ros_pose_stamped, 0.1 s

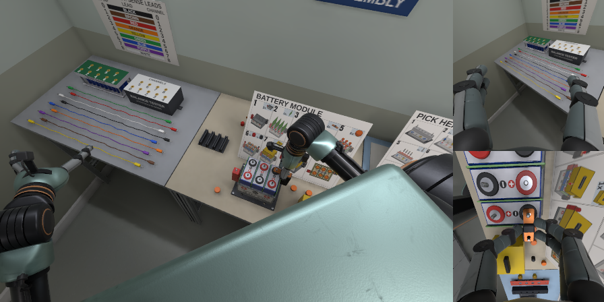R 321 -333 152, 0 0 -100, 72 -70 0, 18, tips 0 -18 146, 12 16 146, -12 18 146. L 530 282 348, 93 4 -37, -5 -97 -25, 126, tips 0 75 145, 12 -74 147, -12 -74 147. Base. Camera 114 -27 800, 47 -20 -86, -39 -92 0
right_pose: {position: {x: 0.3214, y: -0.3334, z: 0.1521}, orientation: {x: 0.922, y: 0.388, z: 0.000, w: 0.003}}
right_gripper: {position: 0.0185}
right_thumb: {thumb_x: 0.0000, thumb_y: -0.0185, thumb_z: 0.1455}
right_index: {index_x: 0.0115, index_y: 0.0165, index_z: 0.1463}
right_middle: {middle_x: -0.0115, middle_y: 0.0178, middle_z: 0.1464}
left_pose: {position: {x: 0.5303, y: 0.2819, z: 0.3484}, orientation: {x: -0.822, y: 0.094, z: -0.555, w: 0.090}}
left_gripper: {position: 0.1261}
left_thumb: {thumb_x: 0.0000, thumb_y: 0.0751, thumb_z: 0.1454}
left_index: {index_x: 0.0115, index_y: -0.0741, index_z: 0.1465}
left_middle: {middle_x: -0.0115, middle_y: -0.0741, middle_z: 0.1465}
base: {forward: 0.0000, left: 0.0000, turn_left: 0.000}

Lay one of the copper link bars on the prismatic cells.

right_pose: {position: {x: 0.3217, y: -0.3333, z: 0.1732}, orientation: {x: 0.917, y: 0.400, z: 0.000, w: 0.002}}
right_gripper: {position: 0.0223}
right_thumb: {thumb_x: 0.0000, thumb_y: -0.0225, thumb_z: 0.1455}
right_index: {index_x: 0.0115, index_y: 0.0214, index_z: 0.1463}
right_middle: {middle_x: -0.0115, middle_y: 0.0218, middle_z: 0.1464}
left_pose: {position: {x: 0.5301, y: 0.2819, z: 0.3487}, orientation: {x: -0.822, y: 0.094, z: -0.555, w: 0.090}}
base: {forward: 0.0001, left: 0.0000, turn_left: 0.000}
